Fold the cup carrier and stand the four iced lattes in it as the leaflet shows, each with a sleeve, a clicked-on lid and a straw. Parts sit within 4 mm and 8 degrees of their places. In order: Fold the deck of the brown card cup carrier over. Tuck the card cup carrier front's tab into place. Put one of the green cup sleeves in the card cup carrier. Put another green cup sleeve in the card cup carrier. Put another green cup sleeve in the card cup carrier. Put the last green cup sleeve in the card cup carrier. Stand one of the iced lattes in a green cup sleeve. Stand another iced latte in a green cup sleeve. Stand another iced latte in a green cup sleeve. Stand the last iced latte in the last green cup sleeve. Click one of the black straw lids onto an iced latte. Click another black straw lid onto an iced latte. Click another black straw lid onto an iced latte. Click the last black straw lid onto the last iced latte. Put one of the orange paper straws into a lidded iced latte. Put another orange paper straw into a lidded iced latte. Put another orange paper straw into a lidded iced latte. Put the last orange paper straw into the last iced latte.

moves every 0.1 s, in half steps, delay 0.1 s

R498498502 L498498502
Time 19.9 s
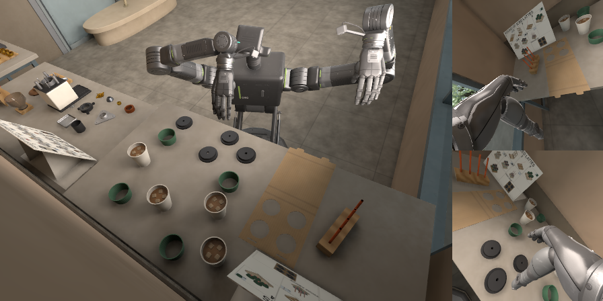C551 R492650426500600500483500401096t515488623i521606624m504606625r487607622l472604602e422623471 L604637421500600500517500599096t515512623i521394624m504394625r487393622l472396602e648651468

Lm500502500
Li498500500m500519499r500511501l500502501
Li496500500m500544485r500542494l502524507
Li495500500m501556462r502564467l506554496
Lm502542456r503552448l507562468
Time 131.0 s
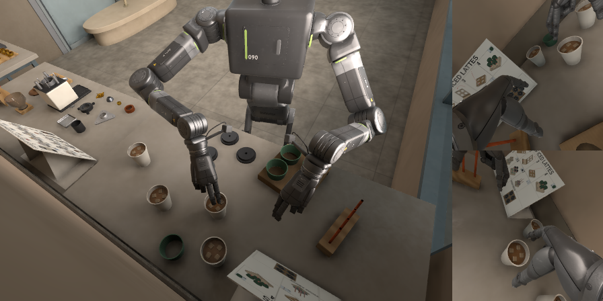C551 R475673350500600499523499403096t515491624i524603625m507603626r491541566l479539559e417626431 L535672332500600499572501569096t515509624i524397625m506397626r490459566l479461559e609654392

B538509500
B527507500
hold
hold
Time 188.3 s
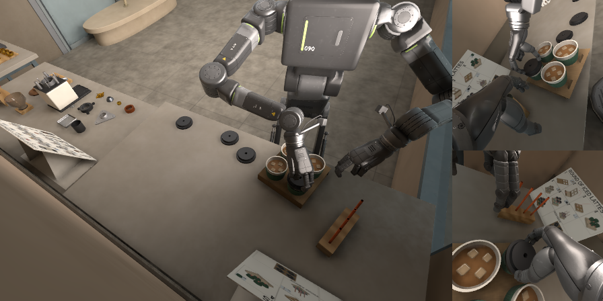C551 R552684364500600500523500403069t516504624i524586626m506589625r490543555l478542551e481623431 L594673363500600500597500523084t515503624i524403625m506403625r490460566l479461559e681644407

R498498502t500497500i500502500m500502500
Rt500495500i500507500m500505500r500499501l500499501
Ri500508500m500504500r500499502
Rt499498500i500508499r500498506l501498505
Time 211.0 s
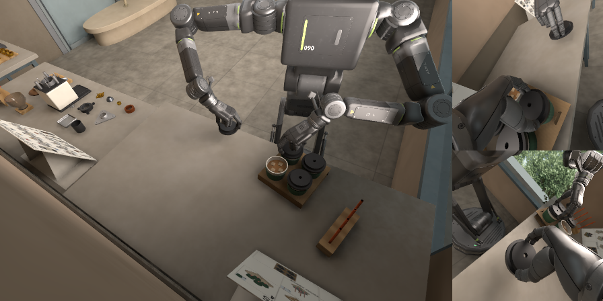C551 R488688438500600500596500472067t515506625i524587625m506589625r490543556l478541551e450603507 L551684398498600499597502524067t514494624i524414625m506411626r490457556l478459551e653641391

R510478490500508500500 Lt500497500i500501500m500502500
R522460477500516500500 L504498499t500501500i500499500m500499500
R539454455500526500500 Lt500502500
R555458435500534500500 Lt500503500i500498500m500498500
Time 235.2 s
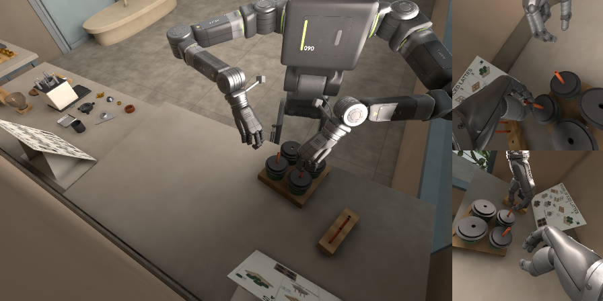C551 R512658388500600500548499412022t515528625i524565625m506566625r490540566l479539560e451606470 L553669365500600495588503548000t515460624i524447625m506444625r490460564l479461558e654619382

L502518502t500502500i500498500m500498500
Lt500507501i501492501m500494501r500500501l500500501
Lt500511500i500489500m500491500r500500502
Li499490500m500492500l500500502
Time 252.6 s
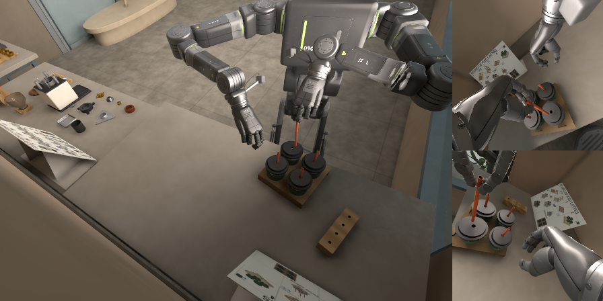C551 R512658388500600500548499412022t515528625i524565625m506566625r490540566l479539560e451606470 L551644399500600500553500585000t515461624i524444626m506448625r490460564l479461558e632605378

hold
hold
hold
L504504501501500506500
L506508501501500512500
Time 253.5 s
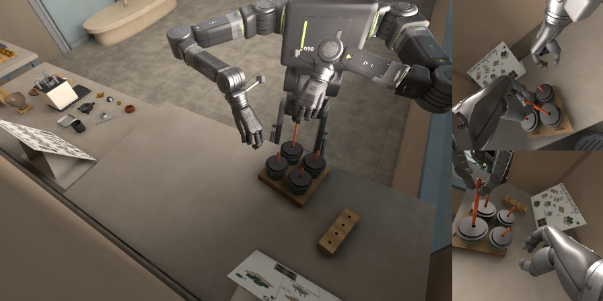C551 R512658388500600500548499412022t515528625i524565625m506566625r490540566l479539560e451606470 L552646399492600501552504585000t515461624i524444626m506448625r490460564l479461558e636608378

hold
L498504500
L498510500
L498514502
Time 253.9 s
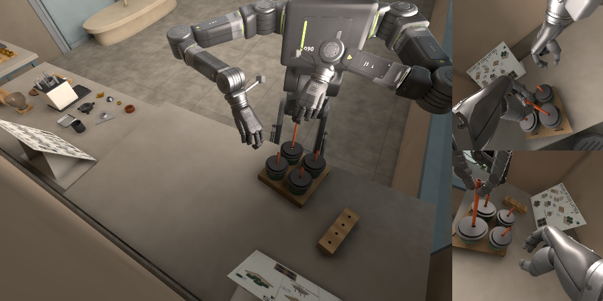C551 R512658388500600500548499412022t515528625i524565625m506566625r490540566l479539560e451606470 L551646399491600501552504585000t515461624i524444626m506448625r490460564l479461558e636608378

L500514502
L502510502
hold
hold
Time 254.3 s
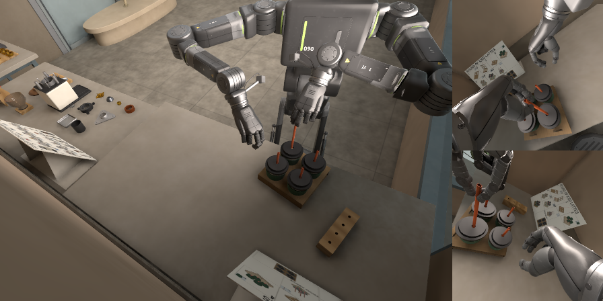C551 R512658388500600500548499412022t515528625i524565625m506566625r490540566l479539560e451606470 L551649399491600501552504585000t515461624i524444626m506448625r490460564l479461558e636610379

hold
L502490502
L502484502
L502484502
hold
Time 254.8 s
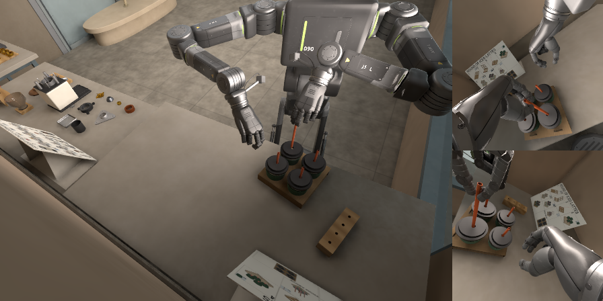C551 R512658388500600500548499412022t515528625i524565625m506566625r490540566l479539560e451606470 L551648399491600501552504585000t515461624i524444626m506448625r490460564l479461558e636609379

hold
hold
L506504499
L507512494
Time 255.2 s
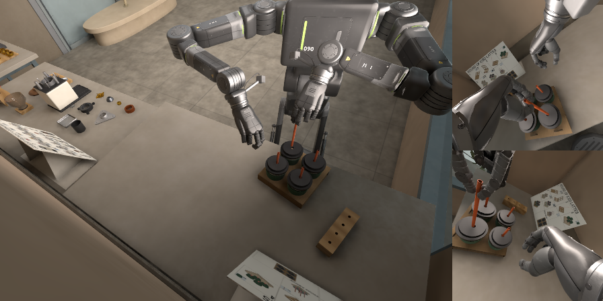C551 R512658388500600500548499412022t515528625i524565625m506566625r490540566l479539560e451606470 L551647399491600501552504585000t515461624i524444626m506448625r490460564l479461558e636609379

L507518496
L504518499
L502510502
hold
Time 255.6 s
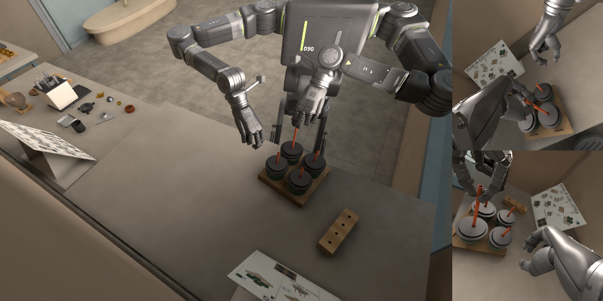C551 R512658388500600500548499412022t515528625i524565625m506566625r490540566l479539560e451606470 L552650398491600501552504585000t515461624i524444626m506448625r490460564l479461558e637611379

hold
L503516505498500502500
L506538507497500503500e505516503
L505562505
L505574503
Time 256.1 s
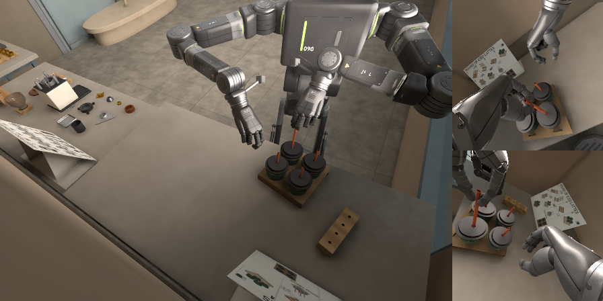C551 R512658388500600500548499412022t515528625i524565625m506566625r490540566l479539560e451606470 L552654399491600500552505585000t515461624i524444626m506448625r490460564l479461558e637613379

L502580502498500500500
L502572502
L502554502
L503538503
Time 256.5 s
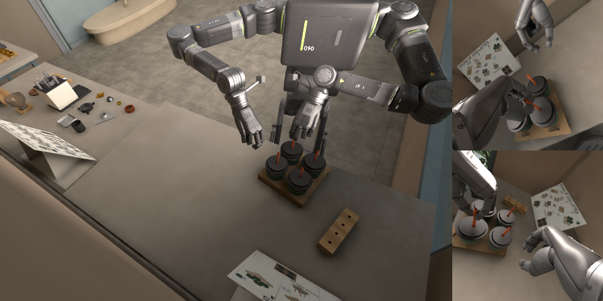C551 R512658388500600500548499412022t515528625i524565625m506566625r490540566l479539560e451606470 L552669399490600498552506585000t515461624i524444626m506448625r490460564l479461558e639622381

L502518502t500499500i500501500
Lt500501500i500499500
Lt500502500i500498500m500498500
Lt500503500i500497500m500497500
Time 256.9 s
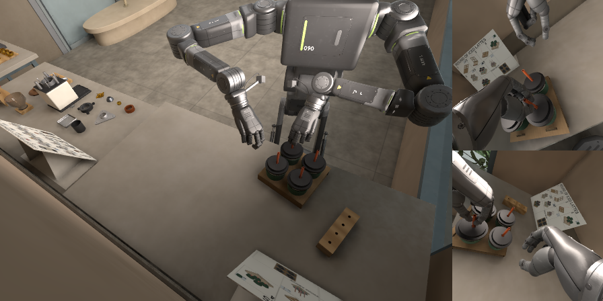C551 R512658388500600499548499412022t515528625i524565625m506566625r490540566l479539560e451606470 L552674399490599498552507585000t515461624i524444626m506448625r490460564l479461558e639625382

Lt500503500i500497500m500496500
Lt500506500i500495500m500492500
Lt500508500i500493499m500490500r500500501l500500501
Li500494500m500492501
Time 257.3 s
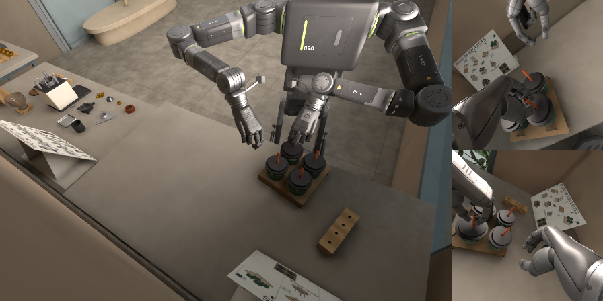C551 R512658388500600500548499412022t515528625i524565625m506566625r490540566l479539560e451606470 L552674399490600498552507585008t515465624i524440626m506443624r490460564l479461558e639625382

Lm500495501
R502494502 L504494501i500499500r500500501
R502478502500500502500 L504472501e498476492
R504460501 L502444502
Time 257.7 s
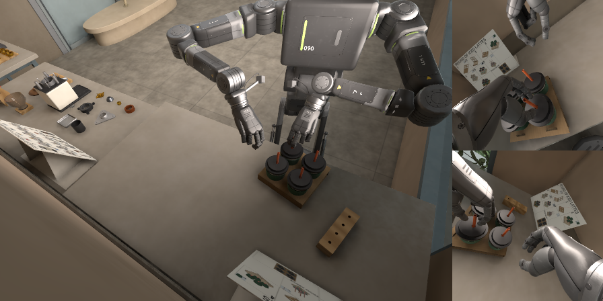C551 R512658388500600500548499412022t515528625i524565625m506566625r490540566l479539560e451606470 L552674399490600498552506585021t515471624i524434626m506435625r490460565l479461559e639625382

R504442501 L500412502501500496500
R504436501 L500394502502500491500
R502442502 L500386502502500489500e474424485
R503456503502500500500 L500392502502500489500
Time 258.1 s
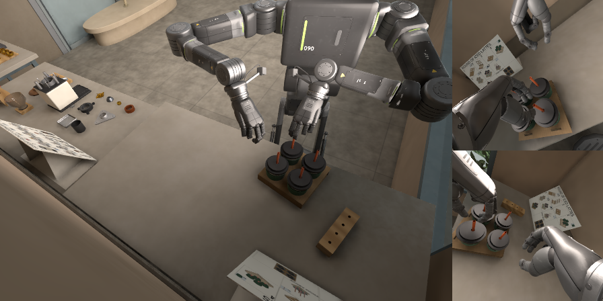C551 R512649388500600500548500412022t515528625i524565625m506566625r490540566l479539560e451602470 L552659399493600499552505585021t515471624i524435625m506435625r490460566l479461559e637616380

R502474502 L500412500500500490500
L500436502501500494500
L502466502501500496500
hold
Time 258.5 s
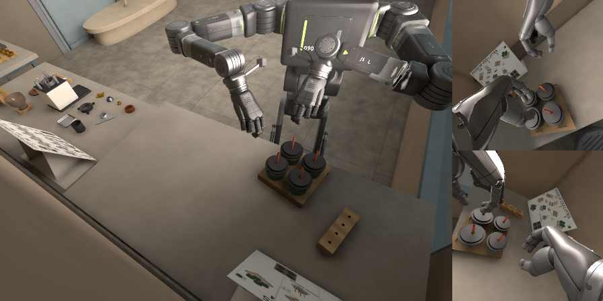C551 R512643388500600500548500412022t515528625i524565625m506566625r490540566l479539560e451601469 L552642399499600499552501585022t515471624i524435625m506435625r490460566l479461559e632604378

hold
hold
hold
hold
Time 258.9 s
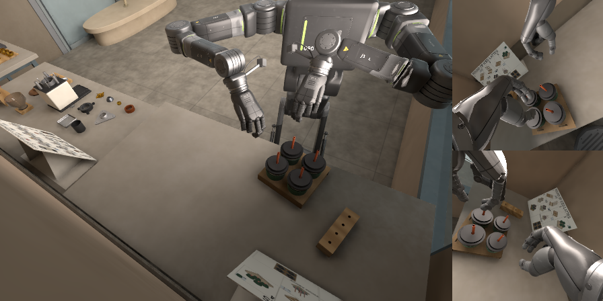C551 R512643388500600500548500412022t515528625i524565625m506566625r490540566l479539560e451601469 L552641399500600500553500585022t515471624i524435625m506435625r490460566l479461559e632603378

hold
hold
hold
hold
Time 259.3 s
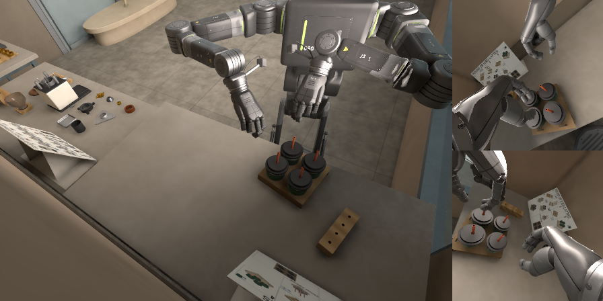C551 R512643388500600500548500412022t515528625i524565625m506566625r490540566l479539560e451601469 L552641399500600500553500585022t515471624i524435625m506435625r490460566l479461559e632603378

hold
hold
hold
hold
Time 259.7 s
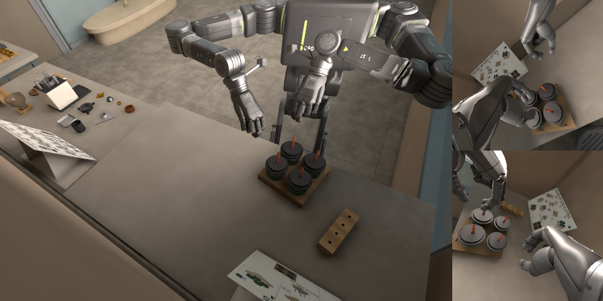C551 R512643388500600500548500412022t515528625i524565625m506566625r490540566l479539560e451601469 L552641399500600500553500585022t515471624i524435625m506435625r490460566l479461559e632603378

done
